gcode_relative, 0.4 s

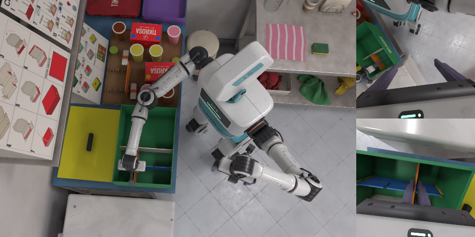R 589 -43 86, -1 0 -100, 76 -65 -1, 14. L 298 273 494, 0 0 -100, -50 87 0, 128. Base. Camera 594 260 1836, -19 -22 -96, -80 60 3

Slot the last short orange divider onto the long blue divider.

T1 G91 G1 X-14.9 Y-26.5 Z63.6 A-0.5 B0.0 C0.0 S17.3
